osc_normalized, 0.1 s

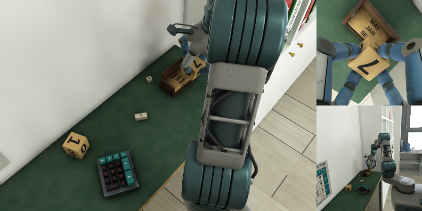R 453 -389 112, 24 -3 -97, -11 -99 0, 43, tips 0 -32 157, 31 0 158, 0 30 158, -31 0 157. Camera 145 165 765, 37 -45 -81, -79 -61 -3

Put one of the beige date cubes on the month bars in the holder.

[0.042, -0.004, -0.030, 0.000, 0.000, 0.000, 0.65, 0.000, 0.000, 0.000, 0.000, 0.000, 0.000, 0.000, 0.000, 0.000, 0.000, 0.000, 0.000]
